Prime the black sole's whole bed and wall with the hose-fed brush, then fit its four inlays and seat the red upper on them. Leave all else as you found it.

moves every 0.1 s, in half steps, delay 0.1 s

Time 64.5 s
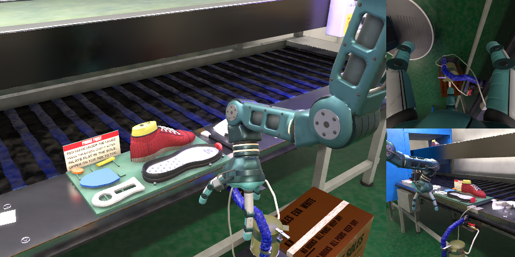C527 R525649429488599507478491597148t500416653i573542653m427542653e562569390

hold
R504486511503514503500
R508466527506534509500
R515452537508548510500
R516448541509552512500
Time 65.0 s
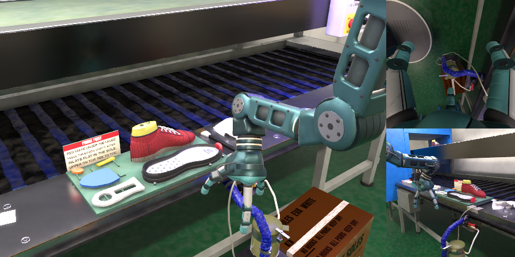C527 R526643434486598513498487599148t500416653i573542653m427542653e565569388

R518446540507552512500
R520446540507552512500
R521446537505552513500
R524448534506552515500
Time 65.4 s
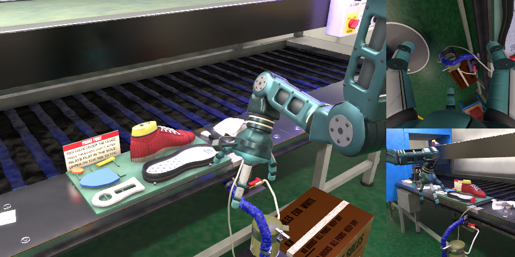C527 R530632442484596523537484592148t500416653i573542653m427542653e568570383

R525448531504552516500
R526450528504550516500
R527452526502550516500
R528454523501550519500
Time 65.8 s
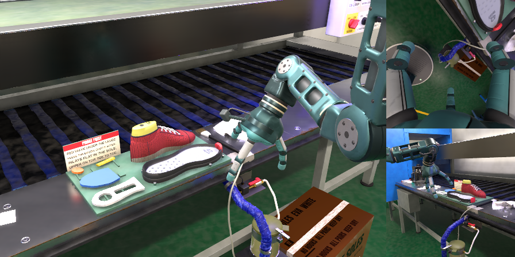C527 R536621449484593531569488571148t500416653i573542653m427542653e570570378

R530454521501550519500
R531454518502550521500
R531456514500550522500
R530456510501548523500
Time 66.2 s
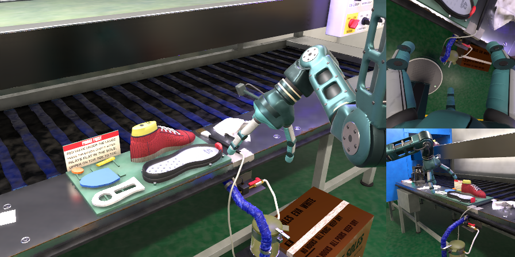C527 R542611453482591538591501541148t500416653i573542653m427542653e570570373

R529456508499546526500
R530456505499546526500
R521468505499536520500
R509486501
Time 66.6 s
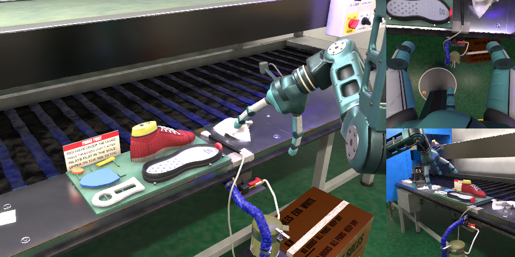C527 R547603454479588543598516513148t500416653i573542653m427542653e569569368

R502496499501504502500
R500500500
hold
B504500502
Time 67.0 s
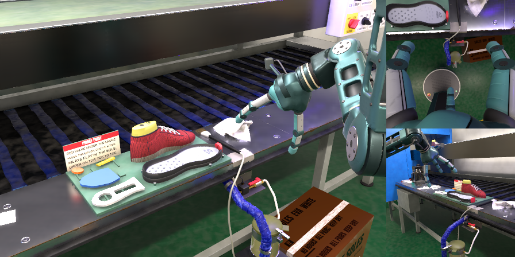C527 R548602454479588544598519509148t500416653i573542653m427542653e568569367

B514500508
B529500516
B543501523
B553501529
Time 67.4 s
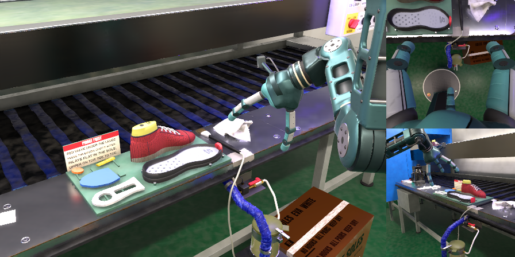C527 R539602460477587543597519513148t500416653i573542653m427542653e561569374

B560502532
B563502533
B562502532
B557502529
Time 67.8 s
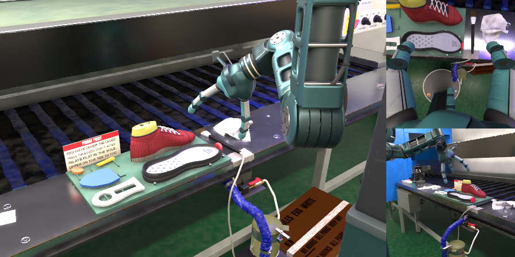C527 R512602476474588540596518522148t500416653i573542653m427542653e544569392

B549501526
B538501519
B524500512
hold
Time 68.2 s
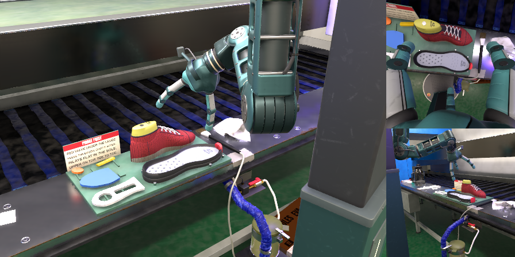C527 R494603485472588539594518528148t500416653i573542653m427542653e531569402

hold
hold
hold
hold
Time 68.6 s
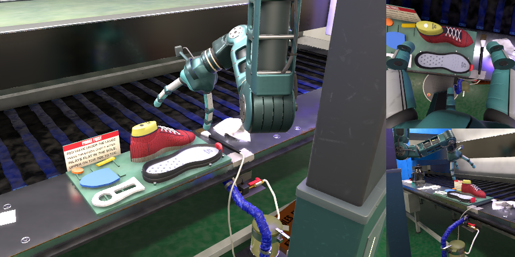C527 R495602483471587539594519528148t500416653i573542653m427542653e531569402

hold
hold
hold
hold
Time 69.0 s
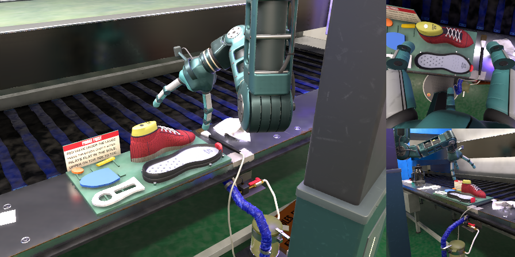C527 R494602484471588539594518528148t500416653i573542653m427542653e531569402

hold
R500512500e500512500
R498528501e500528500
R498544501e500540500
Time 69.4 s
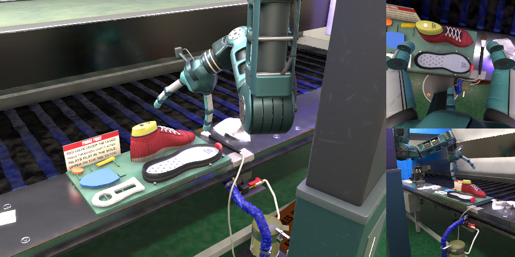C527 R495604484471588539594518528148t500416653i573542653m427542653e531570402

R500552500e499542498
R502552499e499542498
R502546499e500542500
R500540500e500542500
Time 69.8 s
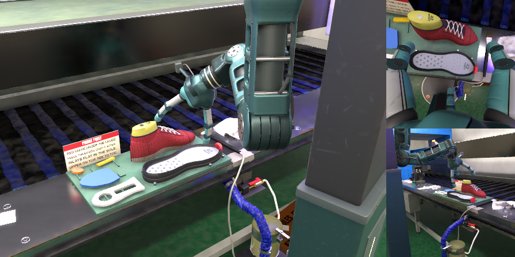C527 R495616484471587539594518528148t500416653i573542653m427542653e531580402

R498532501e501542502
R498518501e499534503
hold
hold
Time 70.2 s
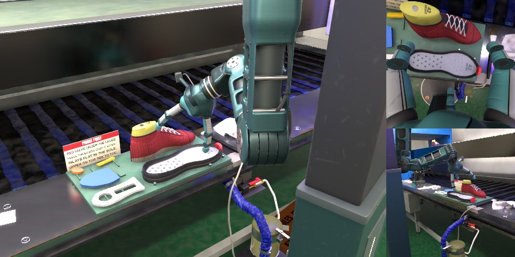C527 R494620484471588539594518528148t500416653i573542653m427542653e531587402

hold
hold
R551516504506504500500t500501500i499500500m501500500
R603532505513508499500t500507500i494497500m506497500
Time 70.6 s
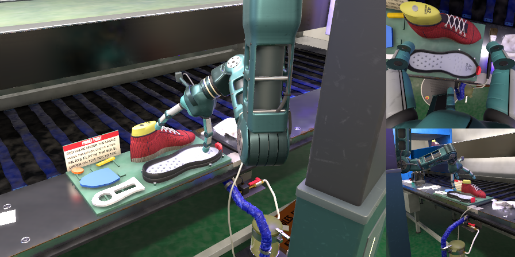C527 R498621484472587541594518528148t500416653i573542653m427542653e530587401

R626538504514512499500t500512500i490494500m510494500
R627538506516512498500t500511500i490494500m510494500
R627538506516512496500t500509500i491495500m509495500
R627538506516512496500t500506500i491495500m509495500
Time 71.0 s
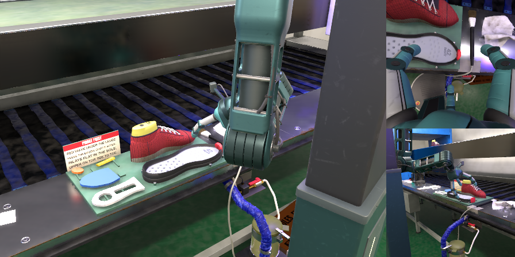C527 R524629486476582552596515522125t500429653i561535653m439535653e523587402

R628538508514512497500t500505500i491495500m509495500
R628538510516512496500t500505500i492495500m508495500
R628540508516512496500t500506500i497498500m503498500
R623548506514512497500t500508500i497498500m503498500
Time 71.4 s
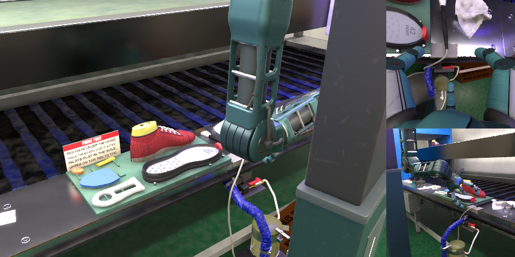C527 R547635487480576562598512516107t500435653i552530653m448530653e525588410

R593570507509508496500t500503501i491495500m509495500
R554590507506504498500t500498500i499499500m501499500
R517600506t500501500
R496598506499502498500t500503499
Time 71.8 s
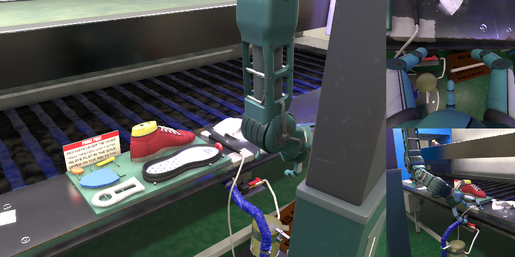C527 R564653489484571568599510513100t500438653i549528653m451528653e539587420

R480586504
R475568501
R483538500
R496514500
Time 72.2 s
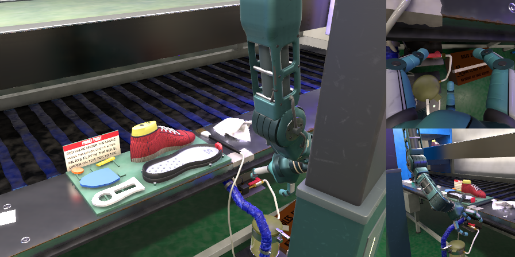C527 R560667490484572568599510512100t500442652i550529653m450529653e543586423

hold
hold
R491510510
R482520520
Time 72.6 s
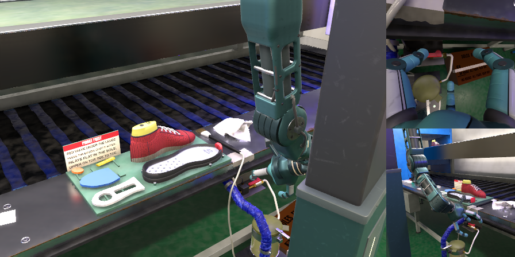C527 R559669490485572568599510512100t500442652i551529653m449529653e544586424

R483528522
R491530514
R501520497
R511506483497502499500
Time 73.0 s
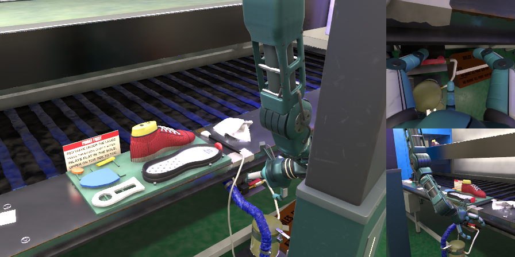C527 R557674493485572568599510512100t500442652i551529653m449529653e548585428

R518500474496502500500
R520500473495502498500
R523502476495502498500
R525500482493504498500t500502500
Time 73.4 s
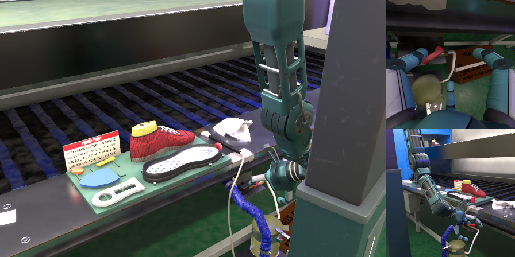C527 R561674489487574566599509509101t500440652i551529653m449529653e549585427

R530500488t500503500
R531500492496502500500
R532498498496502500500t500505500
R532496505t500506500
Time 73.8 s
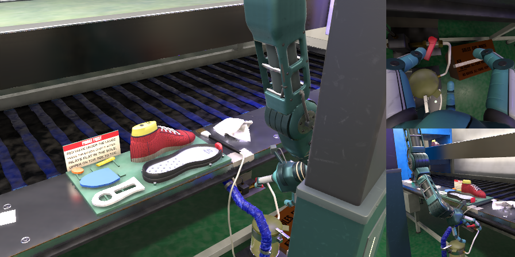C527 R566674487488576564599510507103t500438652i551529653m449529653e552584428

R523498504t500507500
R513496501499500498500t500508500
R502492495t500509500
R496486491t500509500
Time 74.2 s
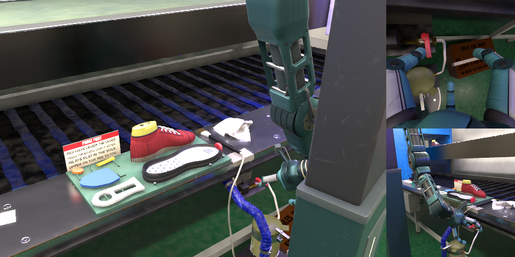C527 R568673487488577563599509507101t500440652i551529653m449529653e553584428

R492480486t500508500
R490480487t500506500
R492488490t500500501
Rt500496500
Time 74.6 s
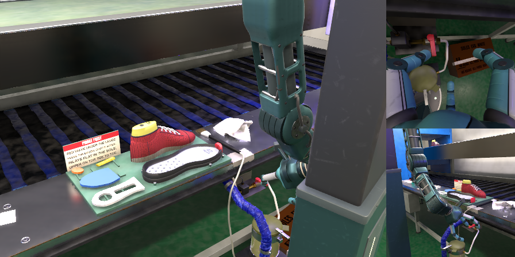C527 R567670485489577563599509507096t500447652i551529653m449529653e547586424

Rt500495500
hold
Rt500498500
R500490500e499490498
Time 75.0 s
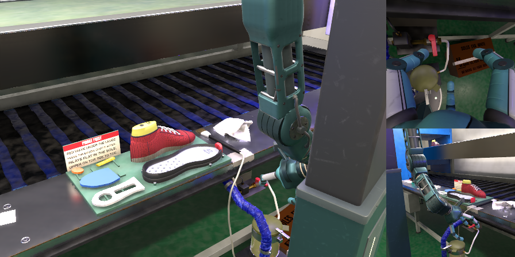C527 R567670485489577563599509507099t500443653i551529653m449529653e546586424

R500474500e497474499
R498458501e495462498
R498452501e494458496
R500456500e497458497
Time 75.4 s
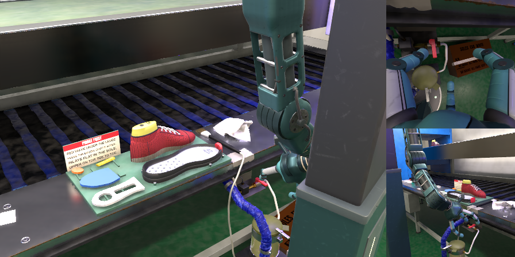C527 R567664485489577563599509507100t500442653i551529653m449529653e546582423

R500468500e505458502
R500484500e508472503
Re503488501
hold
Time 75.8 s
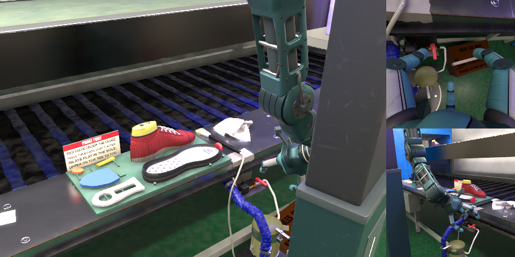C527 R566658485489577563599509507100t500442653i551529653m449529653e546574424

hold
hold
R500458500t500502500i498499500m502499500
R497418503500502500500t500508500i493496500m507496500
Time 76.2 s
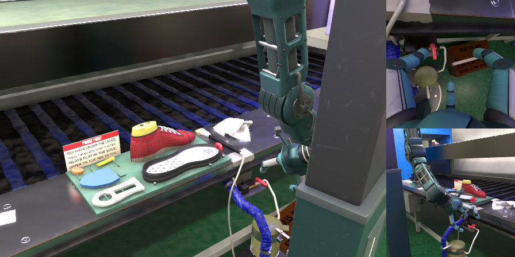C527 R567655485489577563599509507100t500442653i550529653m450529653e544574422

R474408517494506500500t500511500i490494500m510494500
R449424535484512504500t500510500i490494500m510494500
R426448553480518508500t500511500i490494500m510494500
R413470564476522509500t500511500i490494500m510494500
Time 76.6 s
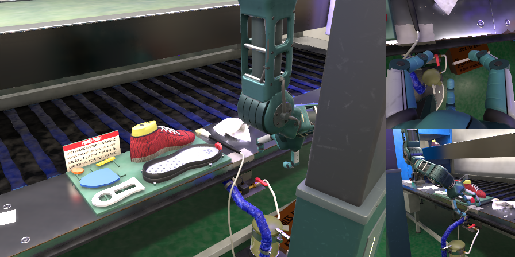C527 R558640491492582556599511497075t500454653i540523653m460523653e533576416

R409482568474522510500t500512500i489494500m511494500
R407482571474522510500t500512500i489494500m511494500
R407482571474522510500t500509500
R407484571473522508500t500507498i491495497m509495497
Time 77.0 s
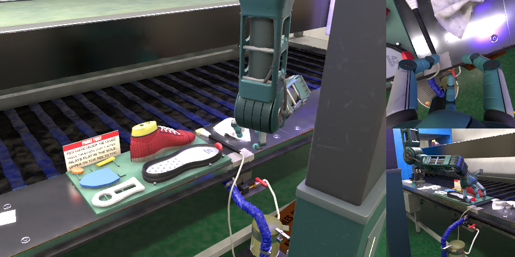C527 R542637503494591542597515481049t500468653i529517653m471517653e532576417

R407486571473522508500t500502500i498499500m502499500
R409486568474522510500t500503499i496498499m504498499
R437488548481516507500t500511497i487492495m513492495
R474494521t500502500i498499500m502499500
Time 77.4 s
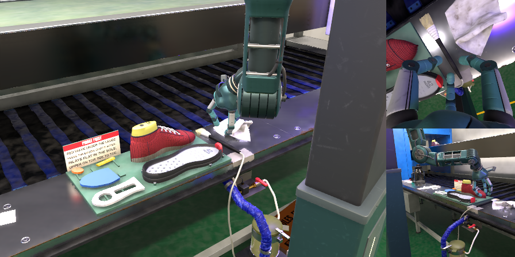C527 R522633518494597523591515462033t500475651i521512651m479512651e533574432

Rt500506498i492496497m508496497
Rt500495502i506503503m494503503
hold
R500500500t500496502
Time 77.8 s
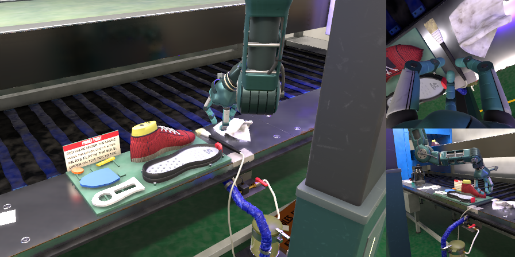C527 R522633518494597523591515462031t500475652i520512651m480512651e533574432

R496508506496500500500
R485526517485498495500
R474540527476494492500
R469546531471494492500
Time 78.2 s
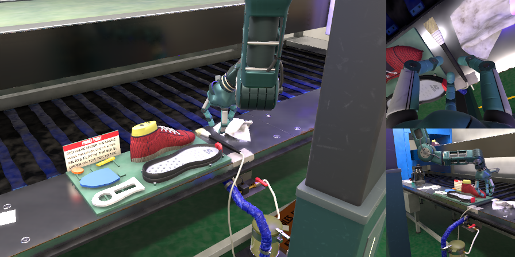C527 R519638520497599514592509462035t500474652i522513652m478513652e532572441

R473546525474496493500
R482542515483496494500
R491538506492498497500
R498530501
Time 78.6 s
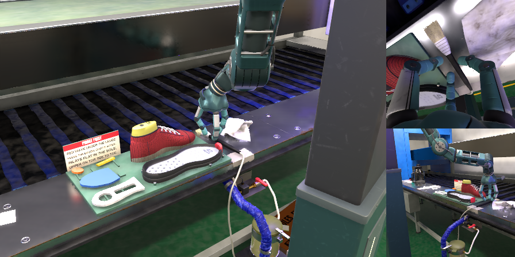C527 R515647524501600500593499464035t500474652i522513652m478513652e531565456

R500520500500500500500
hold
hold
Rt500501500i499499500m501499500
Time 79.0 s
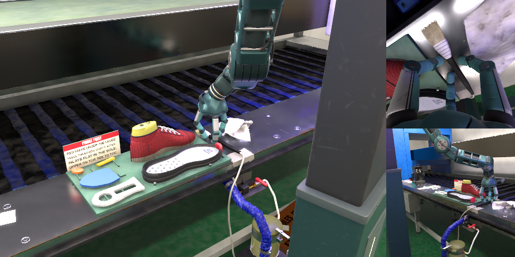C527 R515649524501600500593500464035t500474652i522513652m478513652e531564458

Rt500504500i496498500m504498500
hold
R501506497t500504500i496498500
Rt500504500i496498500m504498500
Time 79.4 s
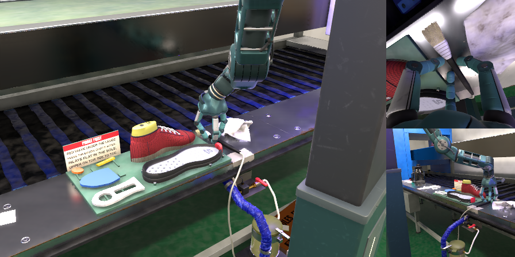C527 R515649524500600500593500464028t500477652i519511652m480511652e531564458

Rt500504500i496498500
Rt500504500i496498500m504498500
Rt500504500i501500500m504498500
Rt500499500m504498500
Rm504498500
Rm504498500
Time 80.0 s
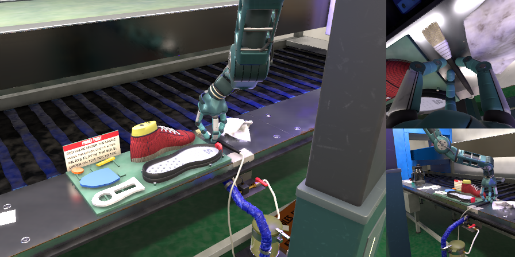C527 R515649524501600500593499464022t500480652i518511652m485509652e531564458

Rm504498500
Rm504497500
Rm505497500
hold
Rm505497500
Rm505497500
Rm505497500
Rm506497499
Rm506497499
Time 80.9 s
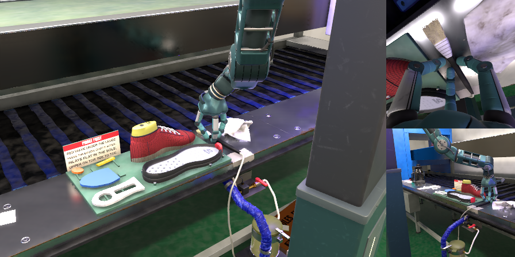C527 R515649524501600500593499464020t500480652i520512653m490506653e531564458

Rm506496499
hold
Rt500508497i489493495m511494493
Rt500518491i476486486m522487483
Rt500525485i466480475m532482471
Rt500519488i466480476
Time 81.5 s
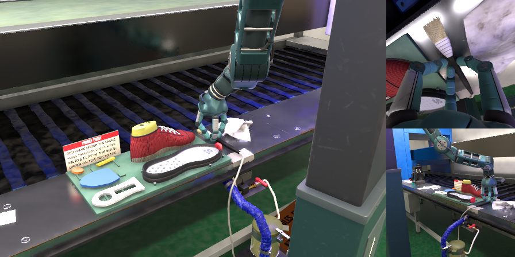C527 R515649524501600500593499464009t500491647i519511652m494504651e531564458

Rt500512493
R497492499
R499476496
R509454490497498499500
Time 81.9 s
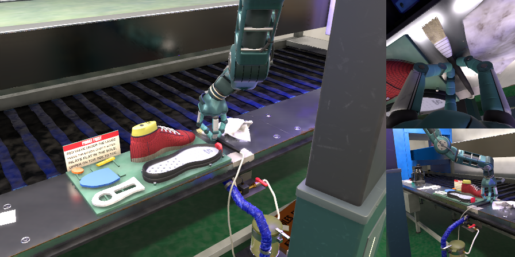C527 R515648524501600500593499464006t500495645i519511652m494503651e531565456

R525442475494496496500
R535438452486492486500
R540442426478486476500
R540446416471482470500
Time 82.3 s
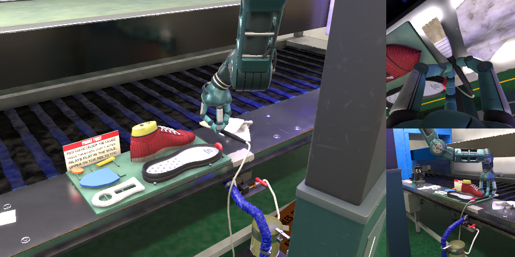C527 R521637517507600494594491468006t500495646i519511652m494503651e531569448

R539450412468480467500
R525460411471478469500
R505476410474476472500
R477500414480472478500
